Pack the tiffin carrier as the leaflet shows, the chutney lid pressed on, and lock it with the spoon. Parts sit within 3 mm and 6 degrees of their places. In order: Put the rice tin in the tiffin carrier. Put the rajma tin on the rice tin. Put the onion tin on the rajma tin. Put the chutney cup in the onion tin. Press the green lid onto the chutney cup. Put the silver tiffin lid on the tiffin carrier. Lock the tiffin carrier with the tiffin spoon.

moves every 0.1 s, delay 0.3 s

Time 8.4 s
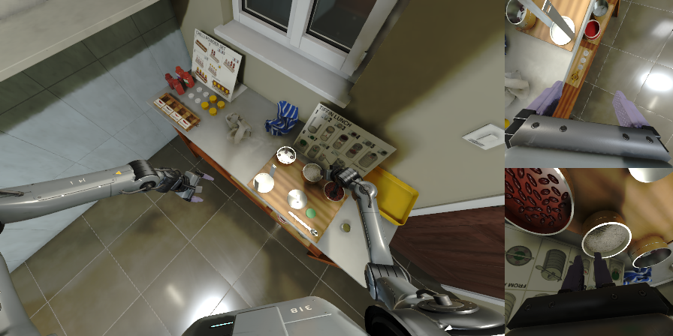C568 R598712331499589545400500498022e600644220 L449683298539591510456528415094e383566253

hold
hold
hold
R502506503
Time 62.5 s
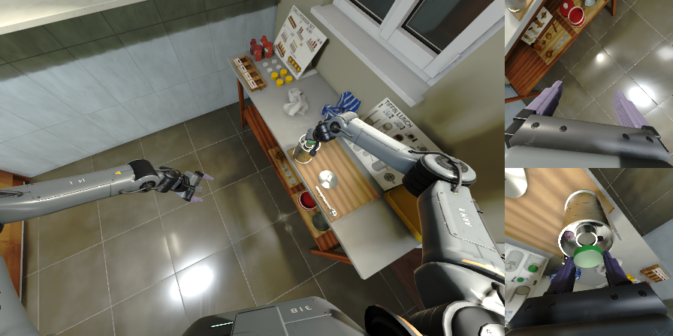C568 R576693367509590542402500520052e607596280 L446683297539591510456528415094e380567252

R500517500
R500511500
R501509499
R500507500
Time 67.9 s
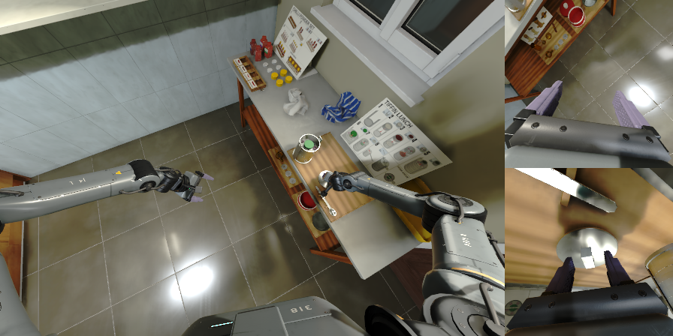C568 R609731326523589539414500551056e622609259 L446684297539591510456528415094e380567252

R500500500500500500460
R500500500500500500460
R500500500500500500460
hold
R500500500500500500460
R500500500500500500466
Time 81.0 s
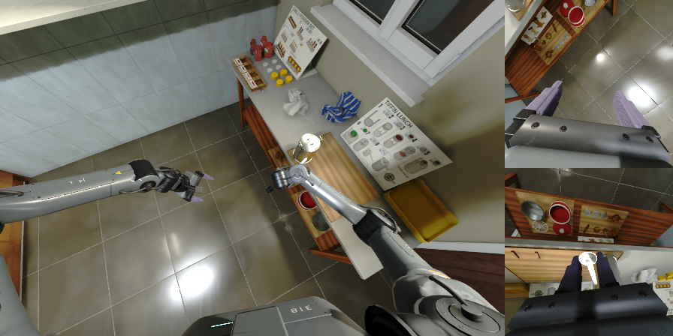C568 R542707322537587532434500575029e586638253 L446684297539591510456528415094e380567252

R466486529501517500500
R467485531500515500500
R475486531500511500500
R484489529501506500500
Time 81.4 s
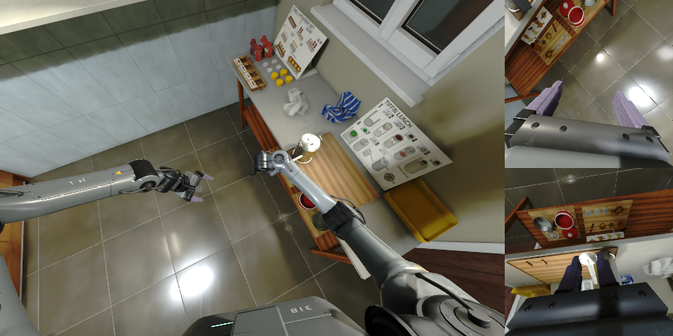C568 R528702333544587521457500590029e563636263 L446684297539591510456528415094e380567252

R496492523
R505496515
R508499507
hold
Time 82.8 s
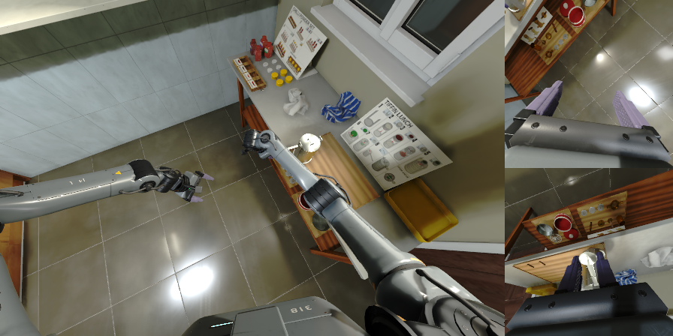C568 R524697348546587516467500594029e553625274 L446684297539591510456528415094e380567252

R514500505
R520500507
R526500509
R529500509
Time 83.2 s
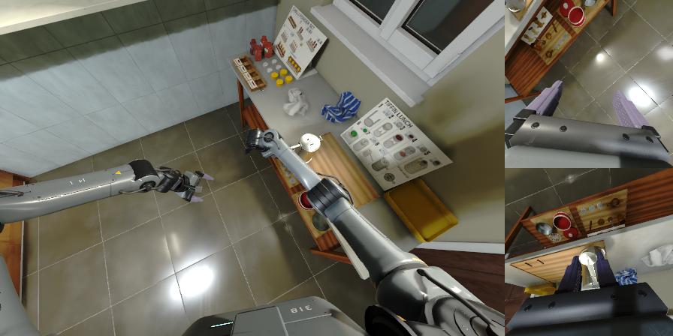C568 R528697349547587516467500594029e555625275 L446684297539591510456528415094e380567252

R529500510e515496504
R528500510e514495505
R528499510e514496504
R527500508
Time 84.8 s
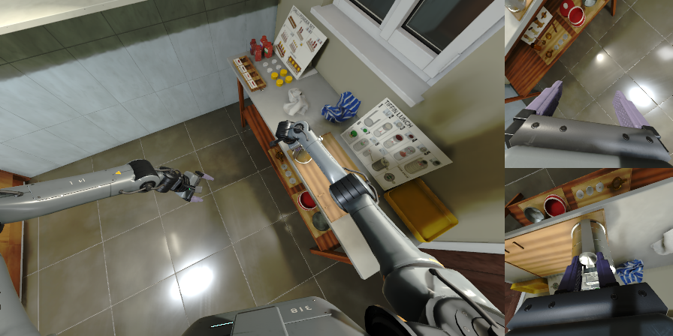C568 R558697359546587516467500594029e571622277 L446684297539591510456528415094e380567252

R500500500500500500540
R500500500500500500540
R500500500500500500540
R500500500500500500540
R500500500500500500540
R500500500500500500536
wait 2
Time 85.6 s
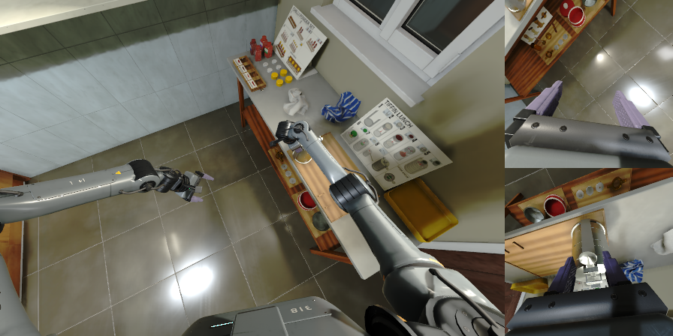C568 R558697359546587516467500594069e571622277 L446684297539591510456528415094e380567252

hold
R497496499
R493489498
R487481496
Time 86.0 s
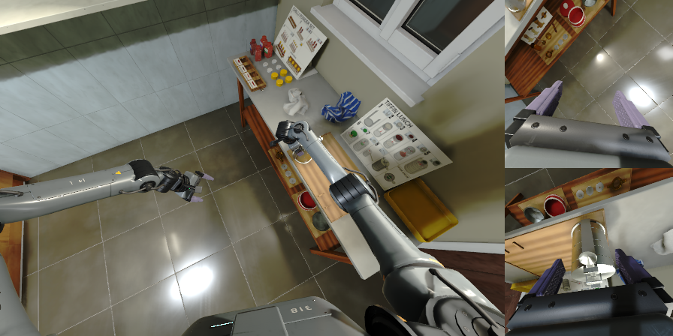C568 R558697359546587516467500594093e571622277 L446684297539591510456528415094e380567252

R481475493
R477472492
R476472492
R479475493
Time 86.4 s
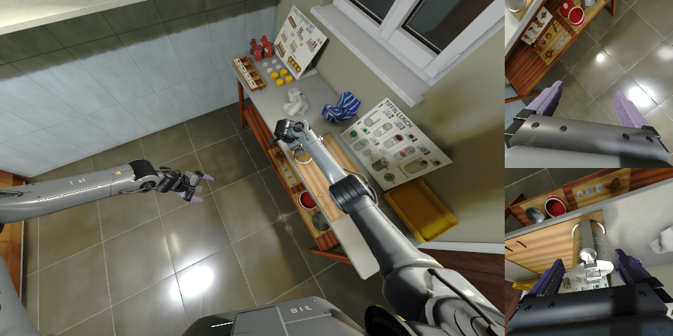C568 R554691358546587516467500594093e569624276 L446684297539591510456528415094e380567252

R485482495
R491490497
R496496499
hold
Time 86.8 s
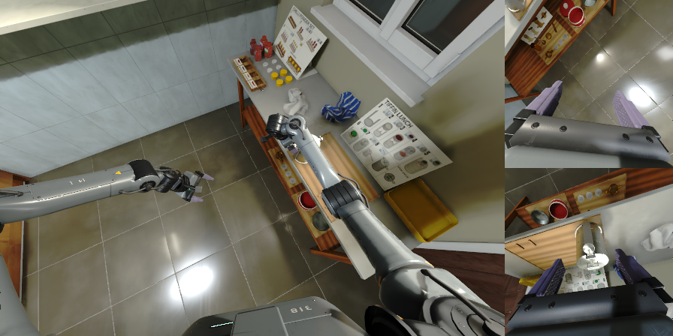C568 R544680355546587517467500594093e564627273 L446684297539591510456528415094e380567252

hold
hold
hold
hold
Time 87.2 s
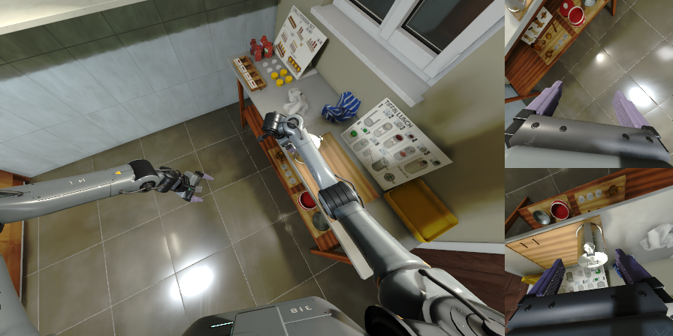C568 R543678354546587516467500594093e563627273 L446684297539591510456528415094e380567252

hold
hold
hold
hold
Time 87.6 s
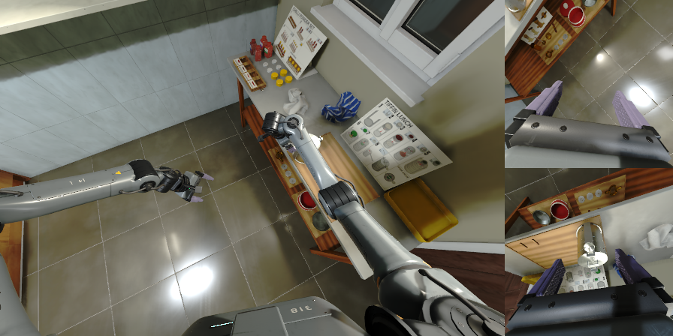C568 R543678354547587516467500594093e563627273 L446684297539591510456528415094e380567252

hold
hold
hold
hold
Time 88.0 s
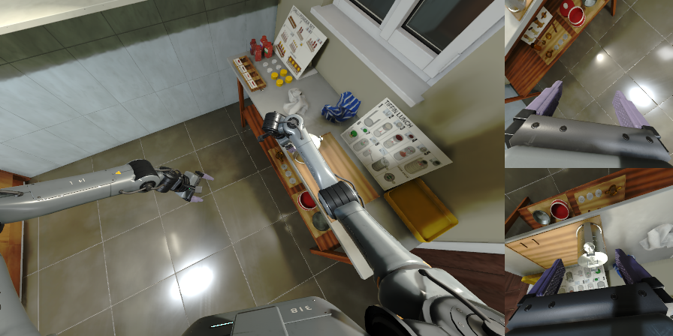C568 R543678354547587516467500594093e563627273 L446684297539591510456528415094e380567252

done
